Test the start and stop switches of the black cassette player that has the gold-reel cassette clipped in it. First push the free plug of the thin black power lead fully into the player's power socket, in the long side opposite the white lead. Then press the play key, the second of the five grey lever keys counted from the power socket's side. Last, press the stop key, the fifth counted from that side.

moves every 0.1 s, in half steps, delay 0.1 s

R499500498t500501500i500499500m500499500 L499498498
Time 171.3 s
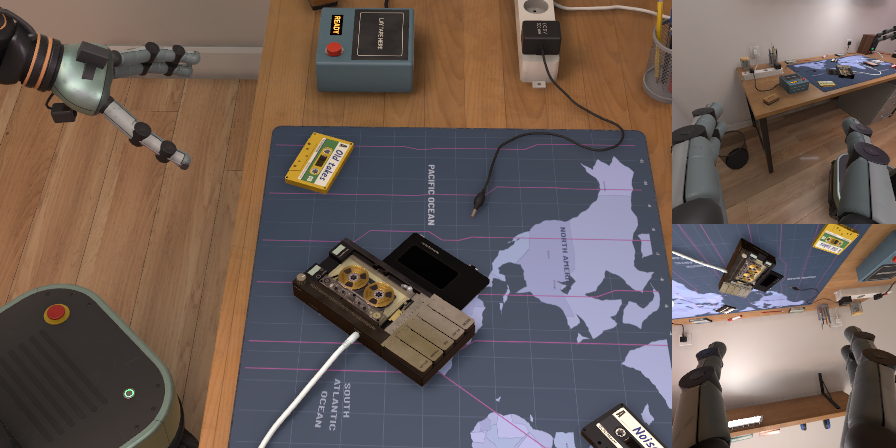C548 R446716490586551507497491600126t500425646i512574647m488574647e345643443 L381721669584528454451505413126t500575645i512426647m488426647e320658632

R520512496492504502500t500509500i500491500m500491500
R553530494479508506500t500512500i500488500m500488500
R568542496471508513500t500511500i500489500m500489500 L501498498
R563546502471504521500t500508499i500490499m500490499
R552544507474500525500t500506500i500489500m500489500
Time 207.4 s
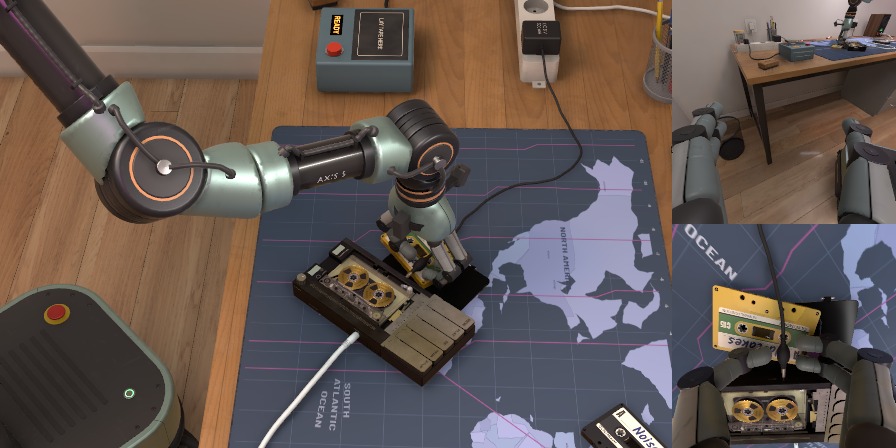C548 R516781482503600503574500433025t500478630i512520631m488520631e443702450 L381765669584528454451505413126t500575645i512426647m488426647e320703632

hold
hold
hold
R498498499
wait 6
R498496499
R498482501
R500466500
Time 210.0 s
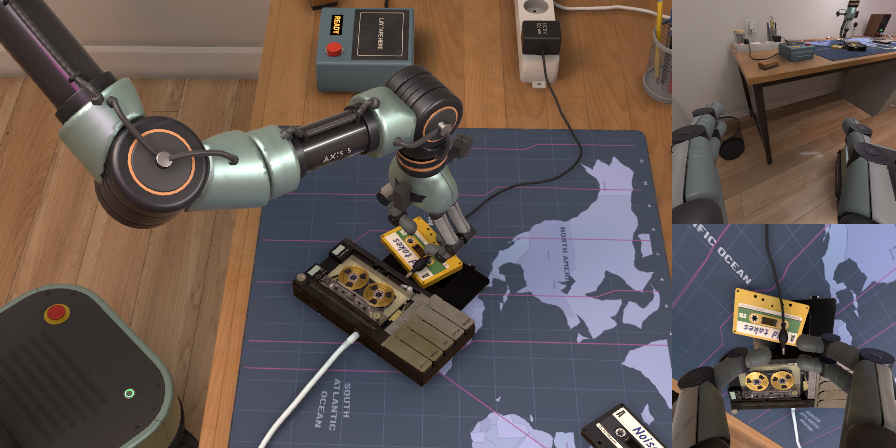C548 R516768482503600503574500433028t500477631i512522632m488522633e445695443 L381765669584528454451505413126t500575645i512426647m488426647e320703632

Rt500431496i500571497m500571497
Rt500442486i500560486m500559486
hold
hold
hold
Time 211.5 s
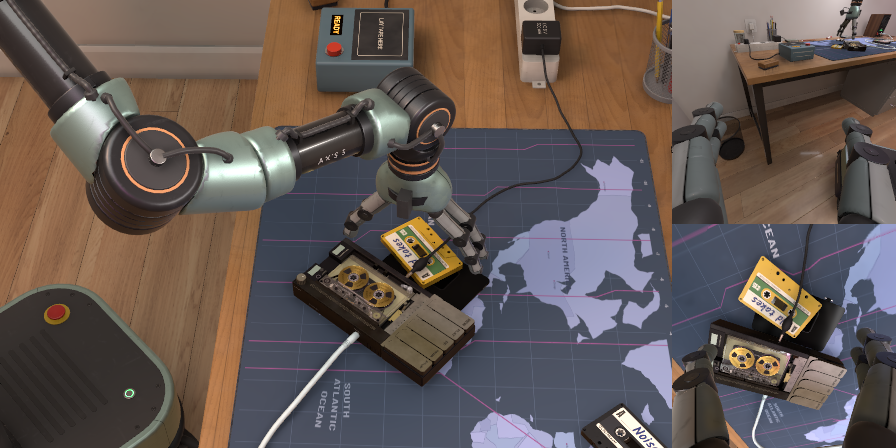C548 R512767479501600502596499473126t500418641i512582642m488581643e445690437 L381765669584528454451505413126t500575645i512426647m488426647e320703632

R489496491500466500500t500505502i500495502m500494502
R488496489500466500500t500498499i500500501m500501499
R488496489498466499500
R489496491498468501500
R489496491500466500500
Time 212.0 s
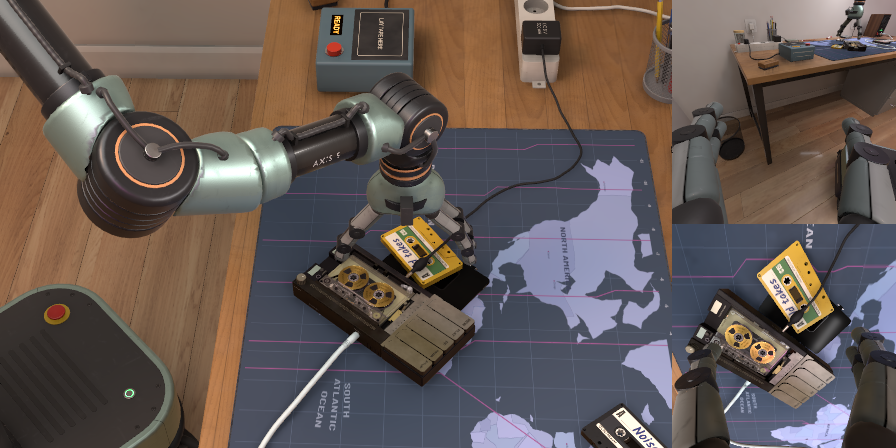C548 R509766476501600502600499505126t500419642i512580643m488579643e444686433 L381765669584528454451505413126t500575645i512426647m488426647e320703632

R490498488500466500500
R488498489498466501500
R489496491498466501500
R489498491500468500500
R488498489500466500500
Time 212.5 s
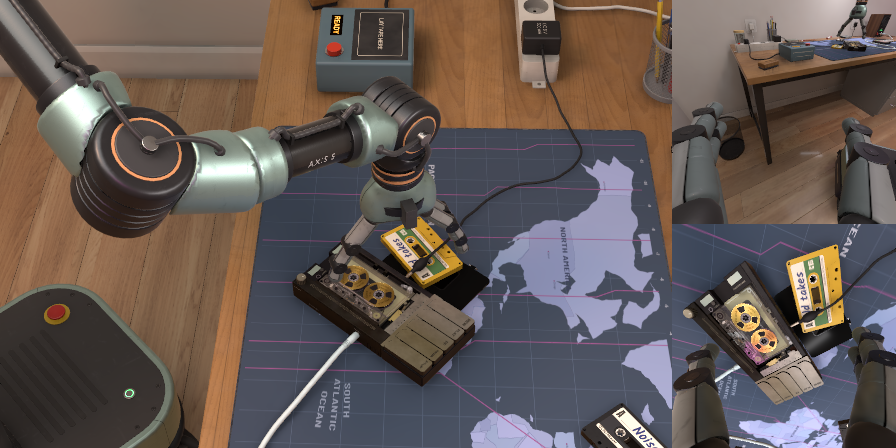C548 R507766474500600501593499537126t500419642i512581643m488580643e444682430 L381765669584528454451505413126t500575645i512426647m488426647e321703632

R488498489500466500500
R489500491500466500500
R489500491498466501500
R489504491498468499500
R488508489499470498500
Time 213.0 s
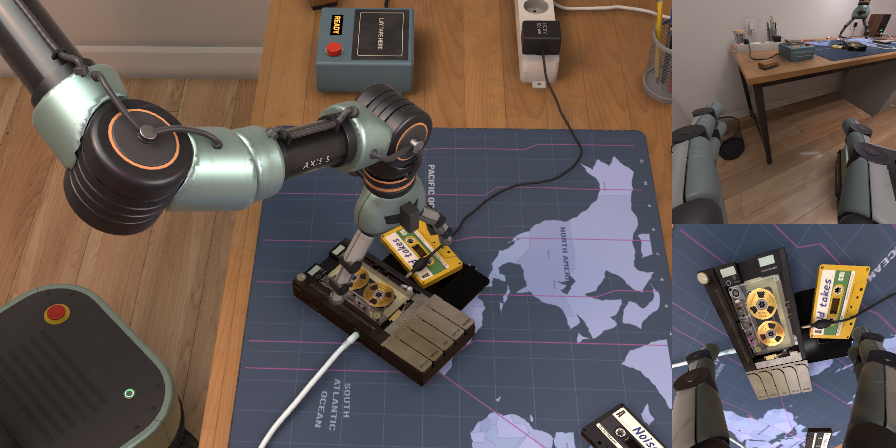C548 R504767471500600500576500565126t500419642i512581643m488580643e444678428 L381765669584528454451505413126t500575645i512426647m488426647e321703632

R493506492500480500500
R497500497
hold
hold
R498512499
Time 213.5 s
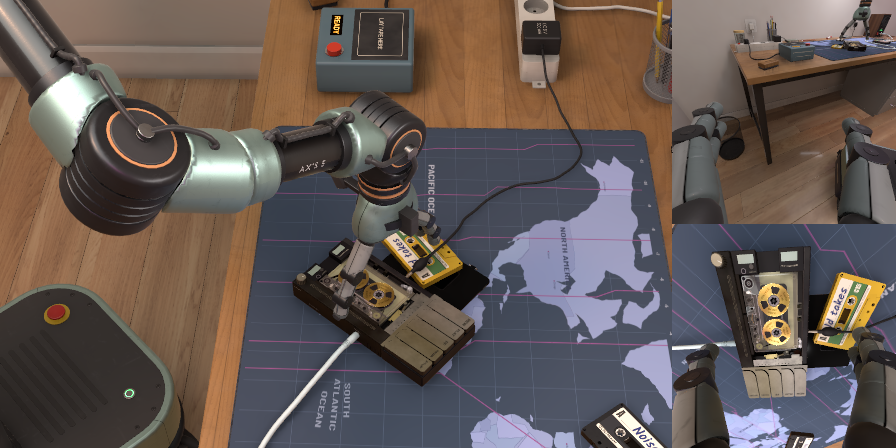C548 R503768470500600500568500573126t500419642i512581643m488580643e444677428 L381765669584528454451505413126t500575645i512426647m488426647e321703632

R498524499500502500500
R498530501
R498528501
R498520501
R499514498
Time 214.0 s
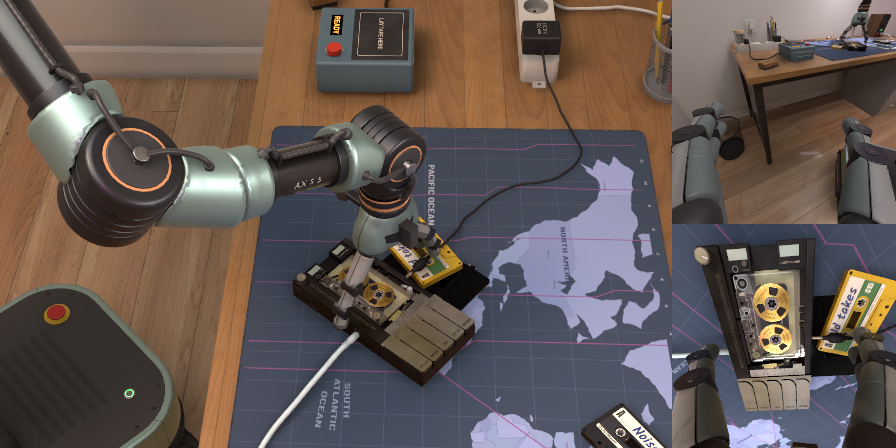C548 R503775470500600500569500573126t500419642i512581643m488580643e441687431 L382765669584528454451505413126t500575645i512426647m488426647e321703632

R499512498
R498512499
hold
hold
hold
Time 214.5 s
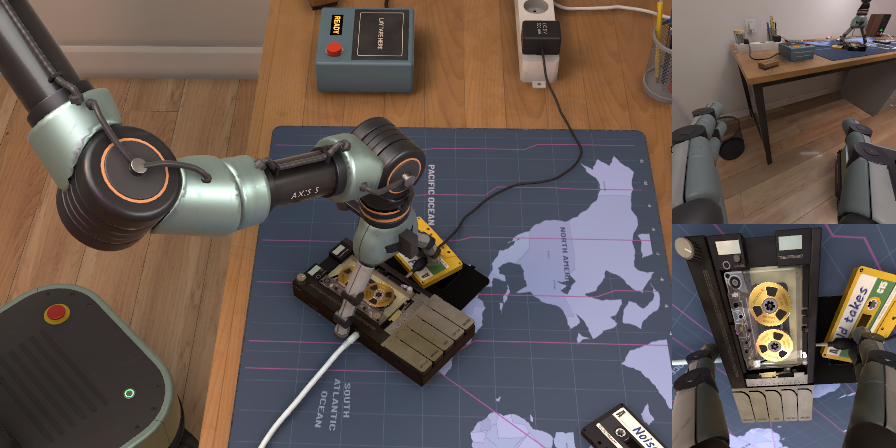C548 R504778470500600500569500573126t500419642i512581643m488580643e440689432 L381765669584528454451505413126t500575645i512426647m488426647e320703632

Rt500506503i500494503m500497502
hold
Rm500496503
Rt500499499i500498501m500499500
Rt500506503i500492503m500494502
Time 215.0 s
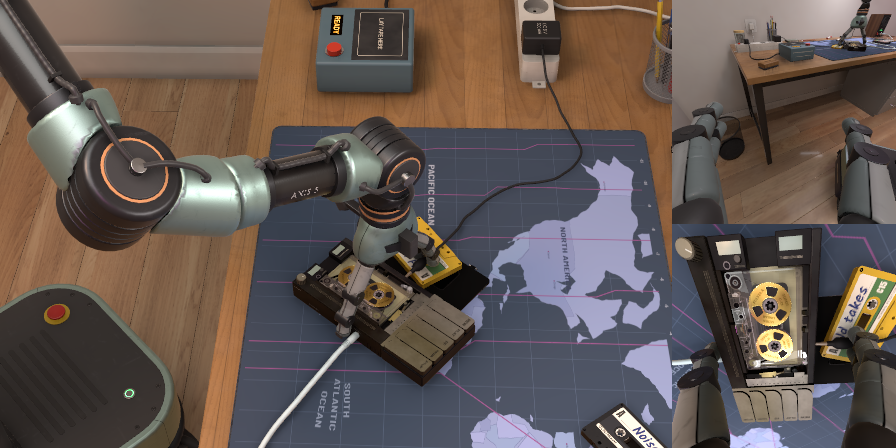C548 R503777470500600500569500573126t500422644i512576646m488578644e440689432 L381765669584528454451505413126t500575645i512426647m488426647e321703632

Rt500518506i500484505m500486505
Rt500527507i500477506m500480506
Rt500523506i500482504m500483505
Rt500498500i500506498m500500501
Ri500509497
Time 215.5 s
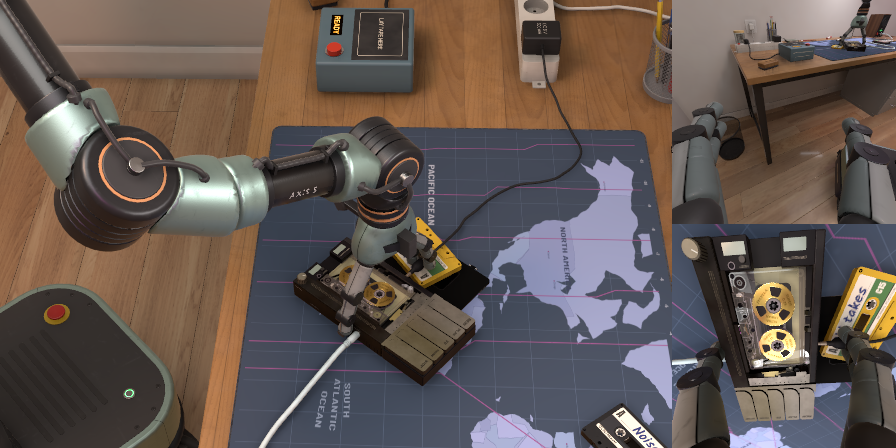C548 R503777470500600500569500573126t500426646i512568648m488574646e440689432 L381765669584528454451505413126t500575645i512426647m488426647e321703632

Ri500510497
R500502500500502500500i500509497
Ri500508497
Ri500507497m500495502
R498500501i500506497m500494502
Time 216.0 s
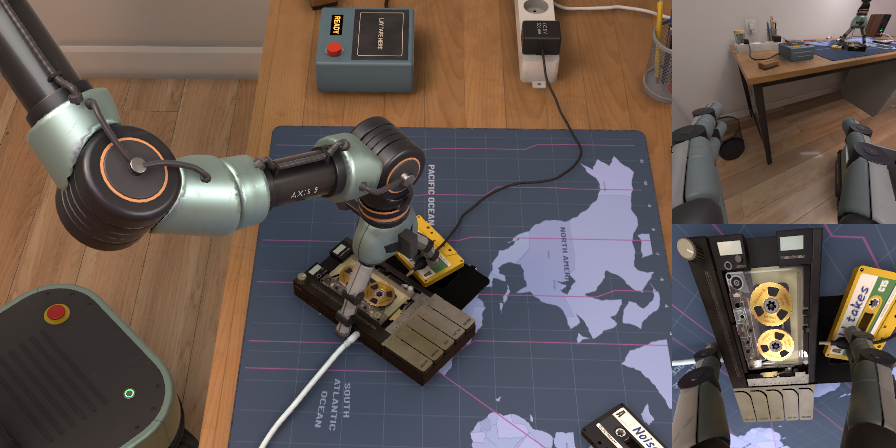C548 R503777470500600500569500572126t500422645i512574647m488579645e440689432 L381765669584528454451505413126t500575645i512426647m488426647e321703632

Rt500503501m500493503
Ri500506497m500492503
Rt500505502i500499500m500493503
R498500499t500515505i500491503m500487505
R497500497t500526507i500482505m500478507
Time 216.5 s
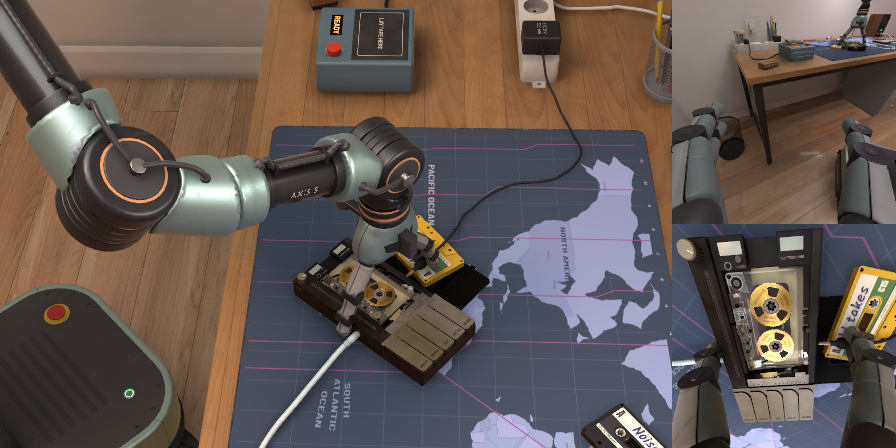C548 R503777470500600500569500572126t500424645i512571648m488577646e440689432 L381765669584528454451505413126t500575645i512426647m488426647e321703632

R497500497t500535507i500476505m500472507
R497500497t500531506i500479504m500475506
Rt500528505i500482503m500477506
Rt500523505i500486503m500480506
Rt500520504i500488502m500482505
Rt500517504i500491502m500484504
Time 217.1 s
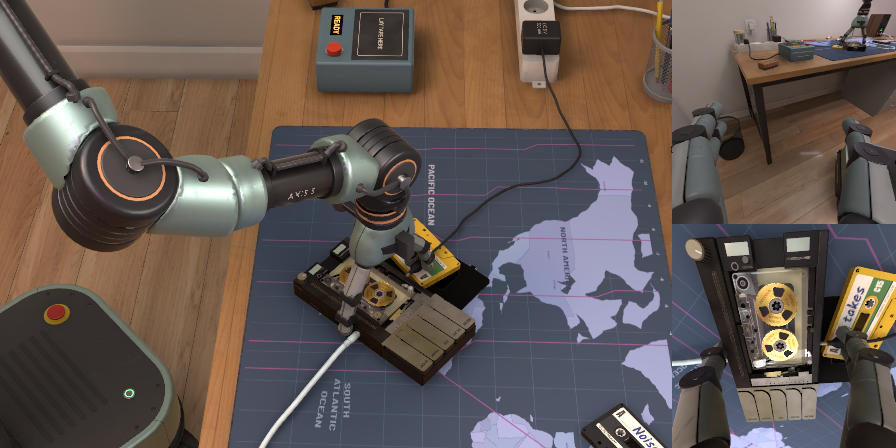C548 R503777469501600500569499572123t500430647i512566649m488573647e440688431 L381765669584528454451505413126t500575645i512426647m488426647e321703632

Rt500516504i500492502m500485504
Rt500498499i500506498m500498500
Rt500500499i500504498
Rt500510502i500497500m500491503
R499500498t500521505i500489503m500483506
Rt500525505i500485503m500480506
Rt500521505i500488503m500482505
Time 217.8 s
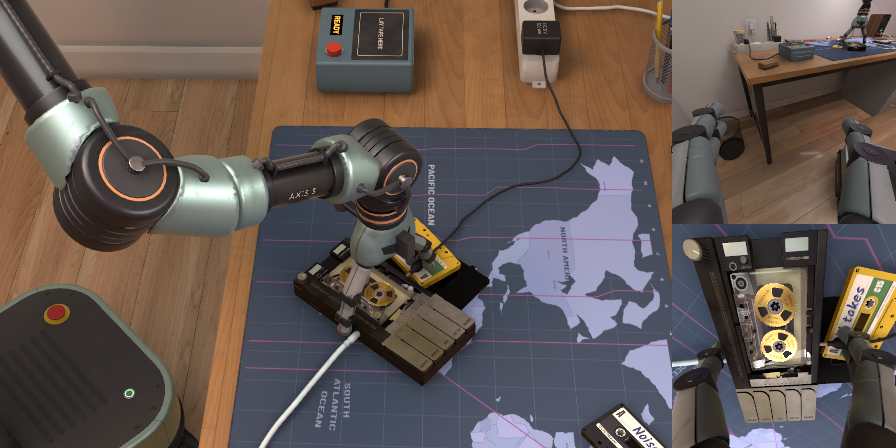C548 R503777469501600501569499572124t500430646i512567648m488574646e440688431 L381765669584528454451505413126t500575645i512426647m488426647e321703632

R499500498t500519504m500483505
R498500499498498501500i500489502
R498500499498496501500
R498500499t500518504i500490502m500484505
R498500499500500500500t500517504
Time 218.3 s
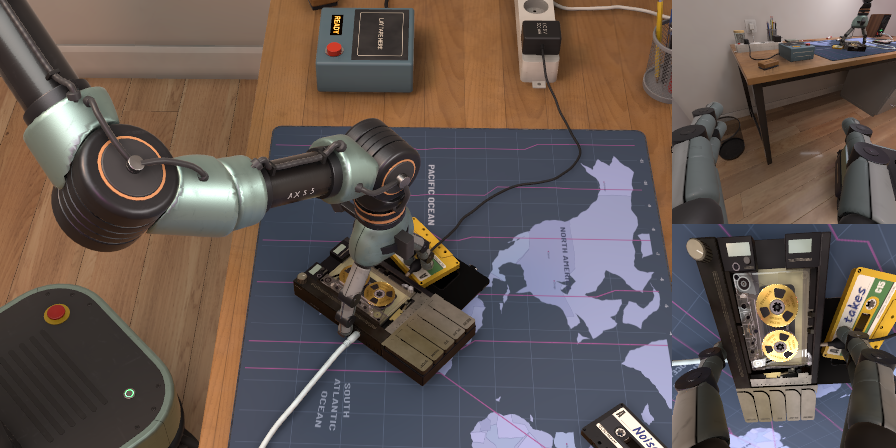C548 R502777470501600501568499574122t500430646i512566648m488574646e440688431 L381765669584528454451505413126t500575645i512426647m488426647e321703632

R499498498500502500500i500491502m500484505
R501498496500506500500
R503500495500508500500
R501500498498506501500t500516504
R499502498497502503500i500491502m500485504
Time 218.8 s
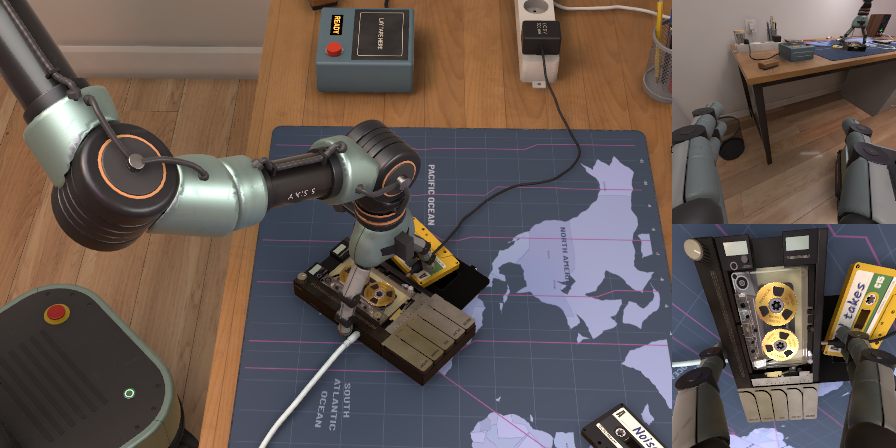C548 R503777469501600501570499571122t500430646i512566648m488574647e440687431 L381765669584528454451505413126t500575645i512426647m488426647e321703632

R500502500497498503500
R498502501i500491502
R498502499498498501500t500515503i500492502m500486504
hold
Rt500514503
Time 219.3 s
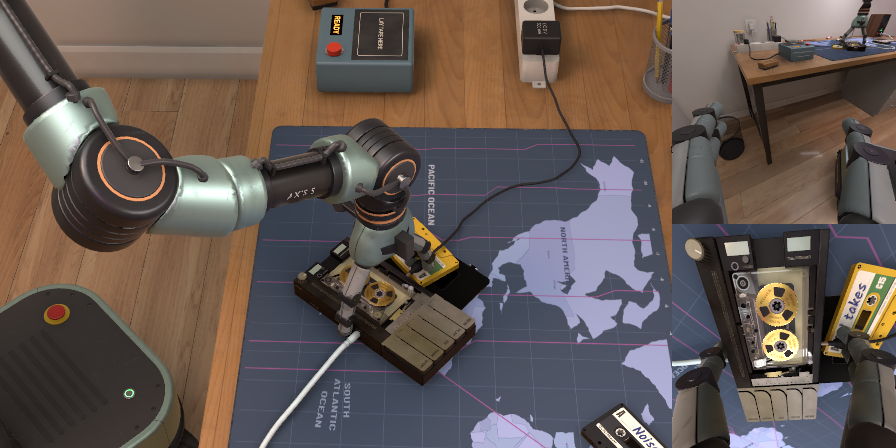C548 R503777469501600500569499572123t500431646i512567648m488574646e440688431 L381765669584528454451505413126t500575645i512426647m488426647e321703632

Rt500513503i500493502m500487504
Rt500512503i500494502
Rm500488504
Rt500518504i500489503m500483505
Rt500529504i500481503m500475506
Rt500531504i500479503m500473506
Rt500532503i500478503m500472506
R499502498t500530503i500480503
Rt500527503i500484502m500477505
R500504500499500502500t500523503i500489502m500480504
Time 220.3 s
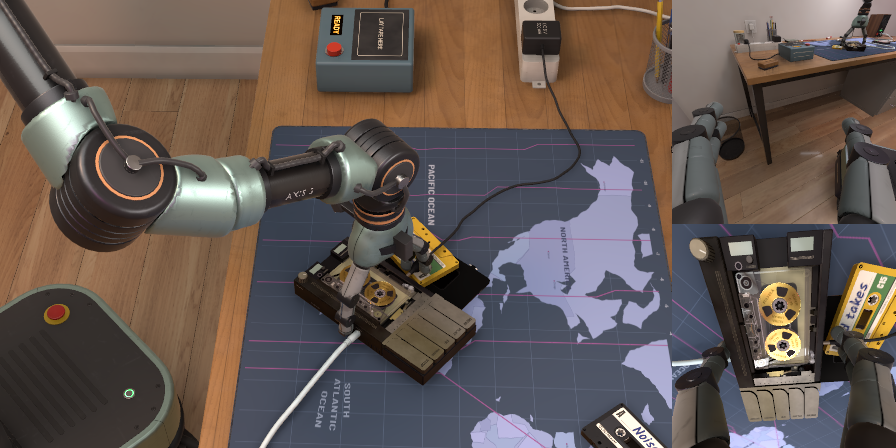C548 R502777469501600500569499572101t500440648i512557650m488558650e440687430 L381765668584528454451505413126t500575645i512426647m488426647e321703632

R501504502t500491497i500512496m500510496
R498504501499498502500t500487496i500515495m500513495
R497504503499496502500t500486496i500516495m500514495
R496500501498496501500t500494498i500507498
R498496499499500498500t500501500i500501500m500503499
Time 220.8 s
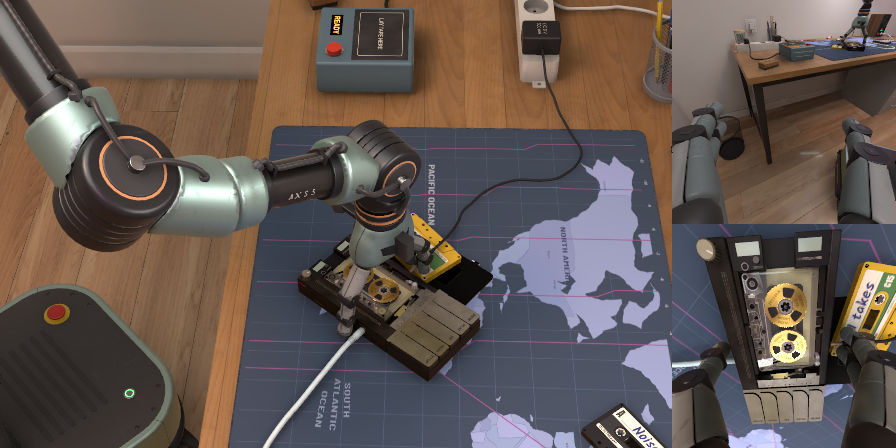C548 R502778470500600500568499574125t500428645i512571646m488570646e439688431 L382765669584528454451505413126t500575645i512426647m488426647e321703632

R499494496i500497501m500499501
R501496496502504499500m500497501
R501498496500506500500
R499500496499506502500
R498500501499502502500
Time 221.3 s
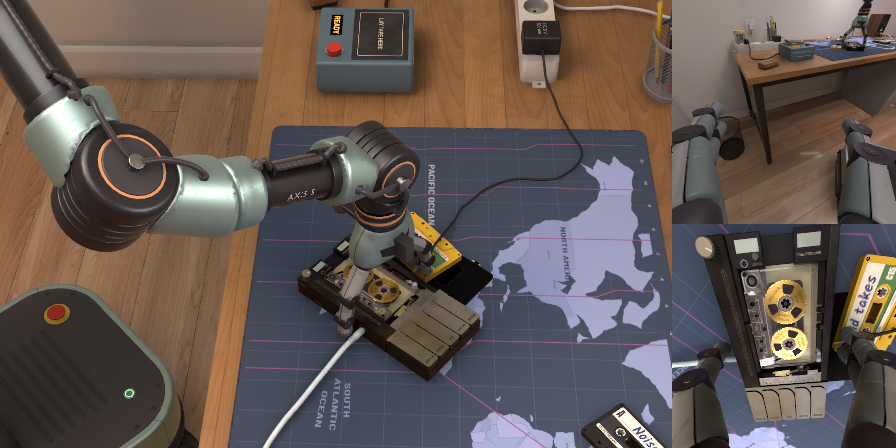C548 R503777469500600500571499571121t500431645i512568646m488569646e440687431 L381765669584528454451505413126t500575645i512426647m488426647e320703632

R498500501499496502500
R496500501498496501500
R496498499
R498498499
hold
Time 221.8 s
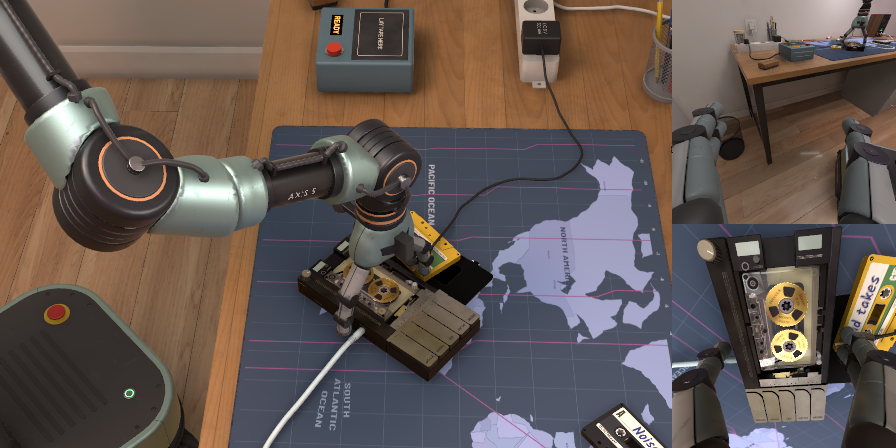C548 R502778469500600499569500572120t500431645i512569646m488568646e440688431 L381765669584528454451505413126t500575645i512426647m488426647e320703632

hold
R498486499t500496500i500504500m500504500
R498474501t500487496i500513496m500514496
R501470502t500487496i500513496
R504472505502500499500i500508496
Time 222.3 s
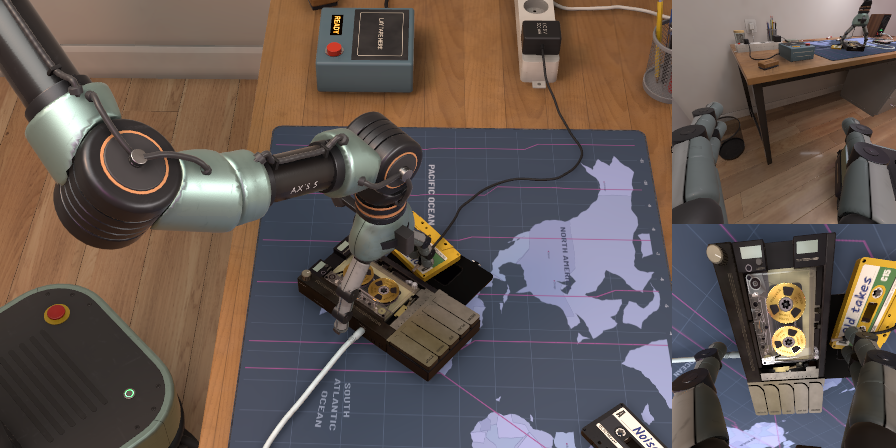C548 R503774469500600499569501572126t500421643i512579644m488579644e441684429 L381765669584528454451505413126t500575645i512426647m488426647e321703632

R504480507502498499500m500502498
R506488506i500501499
R506492506500498500500
R504494507m500501500
R504494507
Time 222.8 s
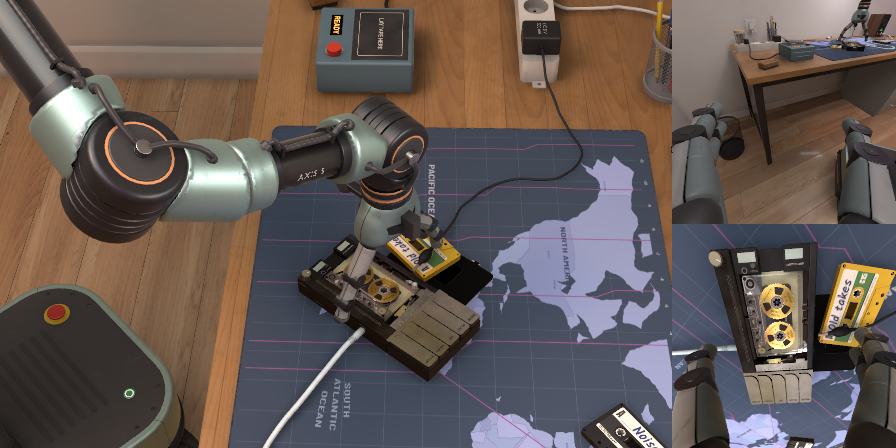C548 R504770471500600500568500573126t500417641i512582642m488581642e442683430 L382765669584528454451505413126t500575645i512426647m488426647e321703632

R504494505500498500500
hold
R500498500
hold
hold
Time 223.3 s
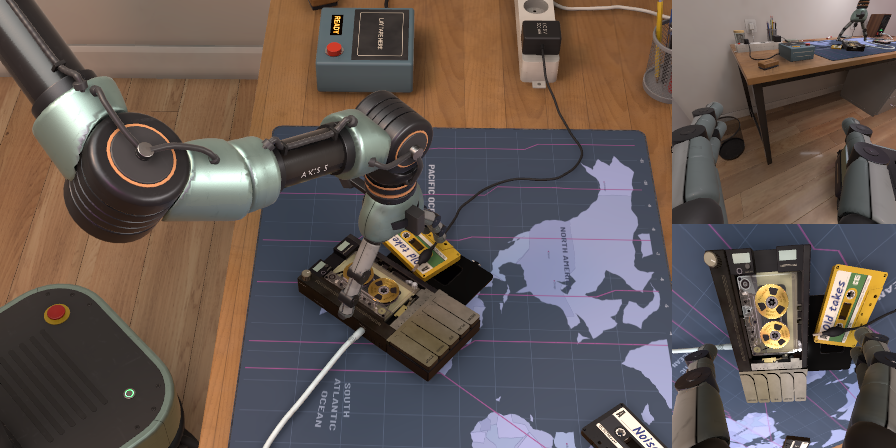C548 R505770472500600500568500574126t500417641i512582642m488582642e443684431 L381765669584528454451505413126t500575645i512426647m488426647e321703632

R498508501
R496518501500498500500
R496522501
R496520501500498500500
R496518501
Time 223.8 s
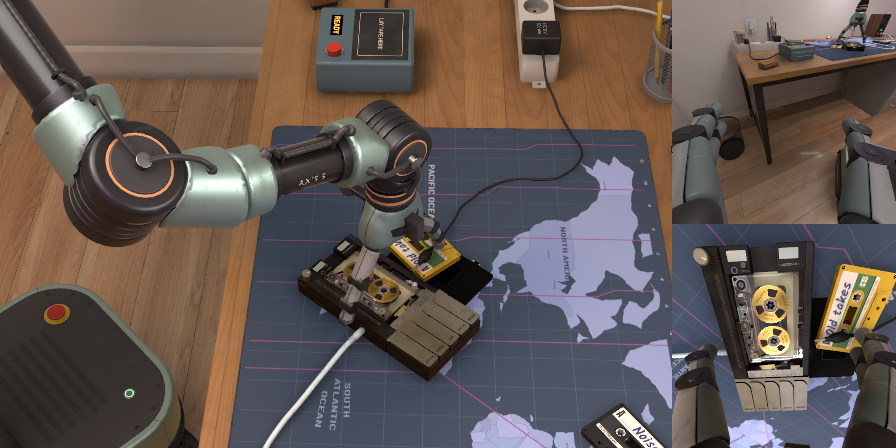C548 R505775473500600500567500575126t500417641i512582642m488582642e441690433 L381765669584528454451505413126t500575645i512426647m488426647e320703632

R498512501499498498500
R498510501
R498510501
R498506499
hold
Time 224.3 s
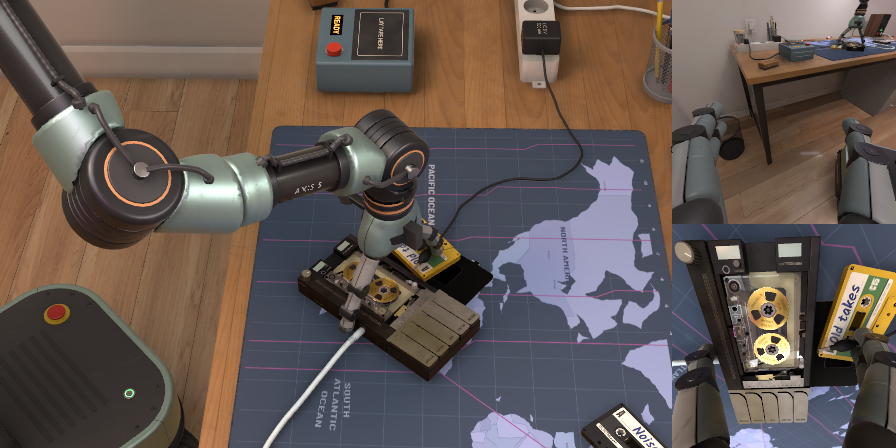C548 R505778473500600500566500575126t500417641i512582642m488582642e440693435 L381765669584528454451505413126t500575645i512426647m488426647e320703632

Rm500499500
hold
hold
hold
Rt500505502i500497502m500497502
R497496497i500496503m500496503
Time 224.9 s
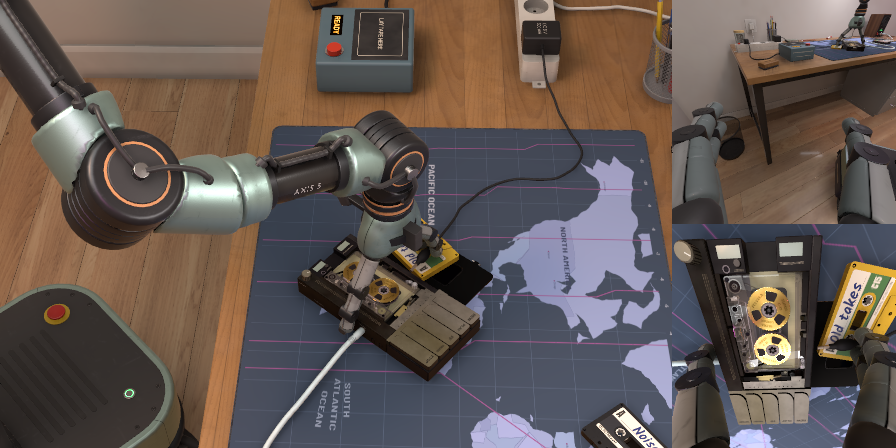C548 R505778473500600500566500575126t500417641i512582642m488582642e440693435 L381765669584528454451505413126t500575645i512426647m488426647e320703632

Rt500504502i500496503
Ri500499500m500499500
R498496499t500505502i500498500m500498500
R497496497t500506503i500497501m500497501
Ri500497501
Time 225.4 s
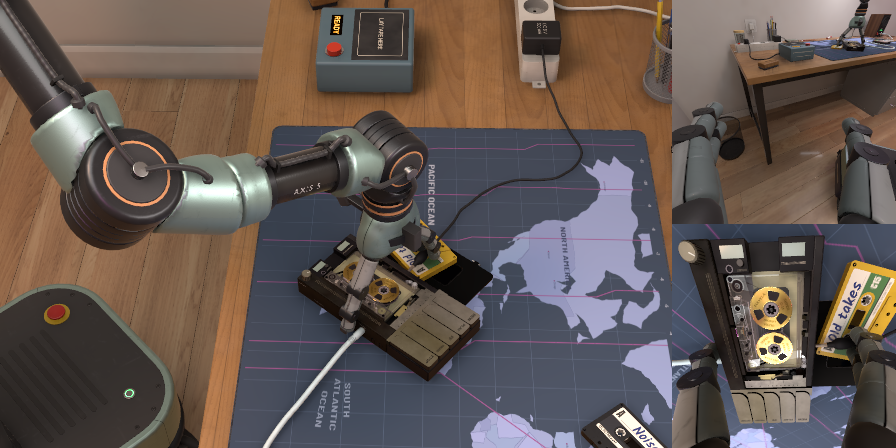C548 R504778472500600500566500575126t500423644i512578644m488578644e440691434 L381765669584528454451505413126t500575645i512426647m488426647e321703632

R498496499t500506503i500496502m500496502
Rt500507502i500495502m500495502
Rt500497498i500501500m500501500
Rt500496498
Rt500496498i500502500
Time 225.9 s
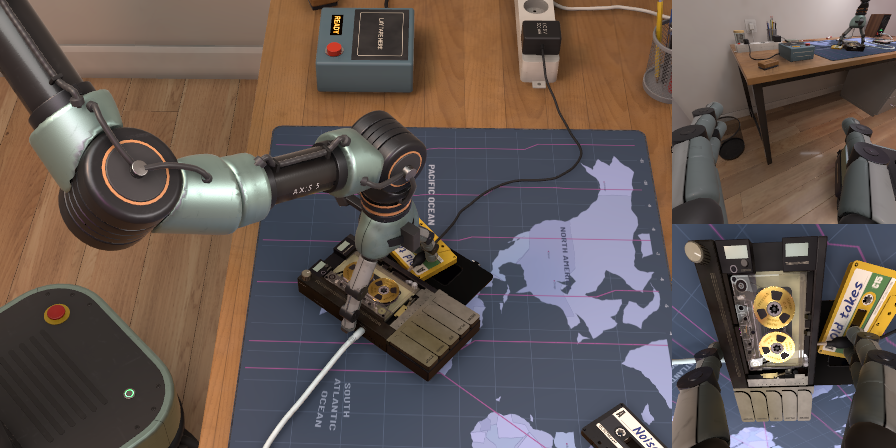C548 R504777472501600500566500575126t500423644i512576645m488576645e440691434 L381765669584528454451505413126t500575645i512426647m488426647e321703632

Rm500501500
Rt500500501i500501500
Rt500501501
hold
hold
R499498498500502500500
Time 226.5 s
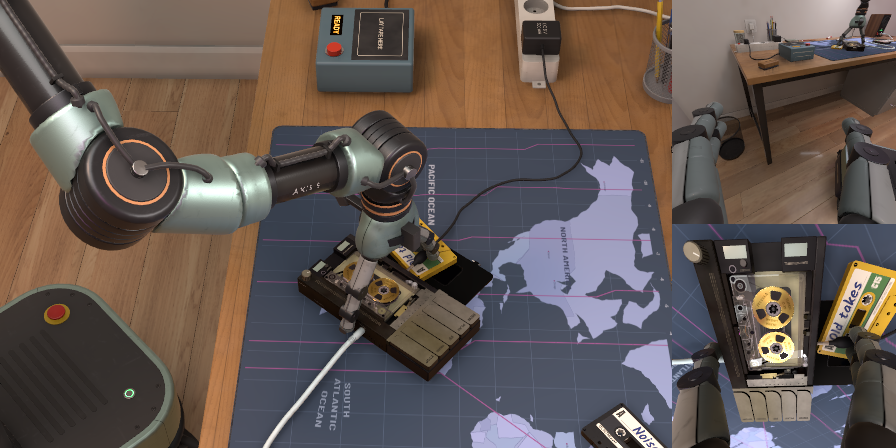C548 R504777472500600500566500575126t500422644i512578645m488578645e440691434 L381765669584528454451505413126t500575645i512426647m488426647e320703632

R499498498500504500500i500499500
R499498498500504500500m500499500
R499498498500504500500
R499498498
hold
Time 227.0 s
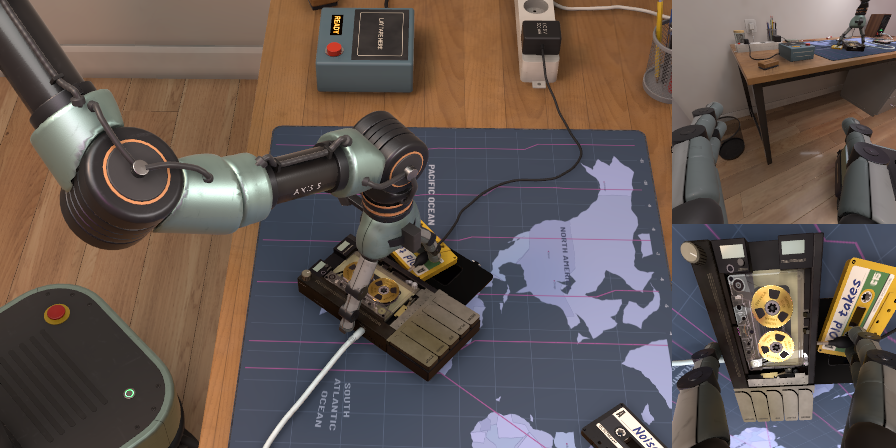C548 R504777472500600500568500573126t500422644i512577645m488577645e440691434 L381765669584528454451505413126t500575645i512426647m488426647e321703632

hold
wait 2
R499498498
R499498498500502500500
hold
hold
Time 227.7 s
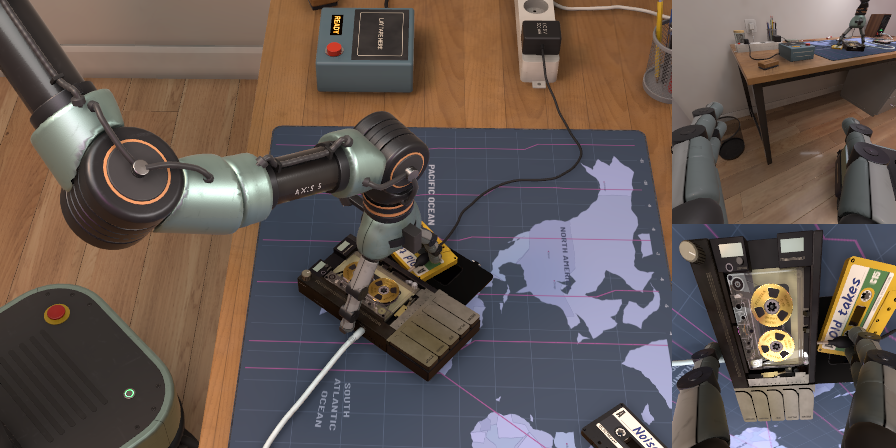C548 R505777472500600500569500572126t500422644i512577645m488577645e440691434 L381765669584528454451505413126t500575645i512426647m488426647e320703632

Rt500505502i500496502m500497502
R498498499t500506502i500495502m500496502
Rt500504501m500495501
R498498499t500499500i500495501m500495501
Ri500496501m500496501
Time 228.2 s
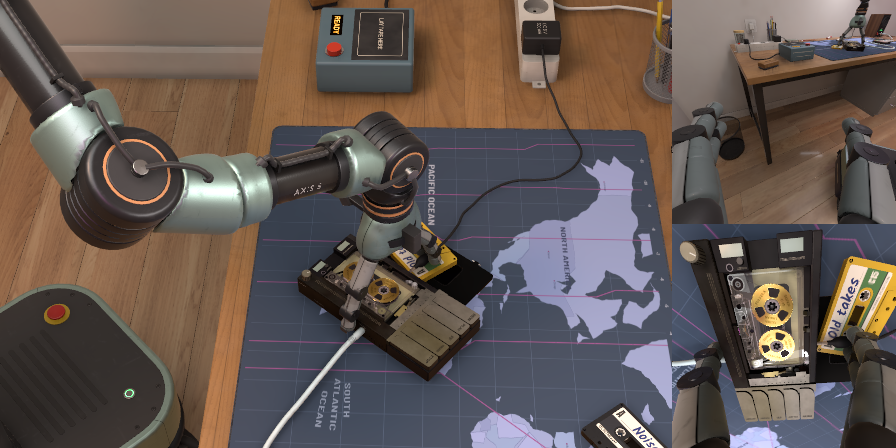C548 R505777472500600500569500572126t500424645i512575646m488575646e440691434 L381765669584528454451505413126t500575645i512426647m488426647e321703632

Rt500503501i500498501
Rt500508503i500495502m500495502
Rt500511504i500492503m500492503
Rt500510503m500491503
Rt500510503
hold
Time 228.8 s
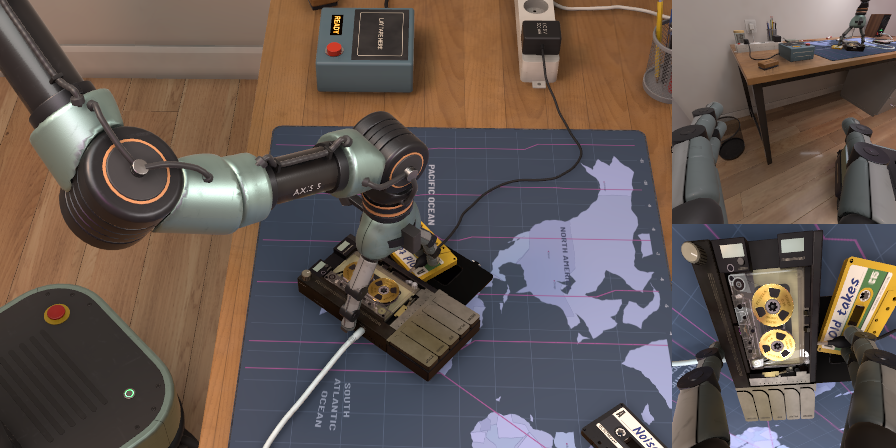C548 R504777471500600500569500572126t500426645i512573646m488573646e440691434 L381765669584528454451505413126t500575645i512426647m488426647e321703632

hold
hold
hold
R498498499
hold
R497498497
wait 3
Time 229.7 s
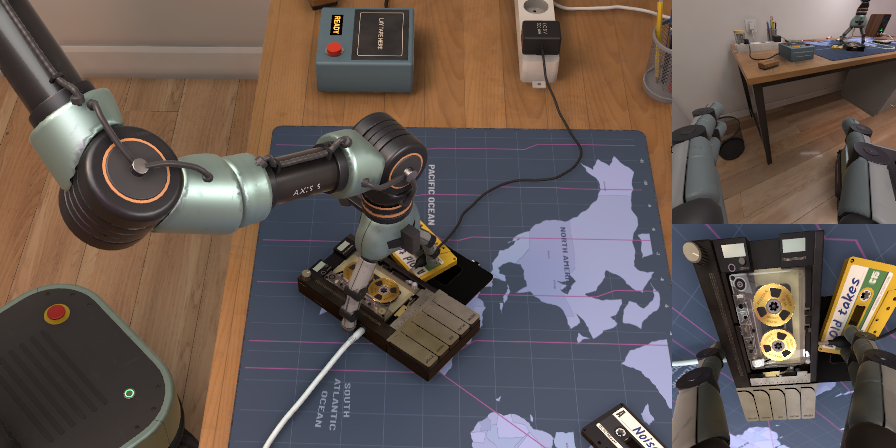C548 R504777471500600500569500572126t500427646i512573646m488572646e440690433 L381765669584528454451505413126t500575645i512426647m488426647e321703632

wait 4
R497498497502500499500
R497496497
R498496499501500498500i500492502
R498496499503500497500t500507502m500493502
Ri500493502
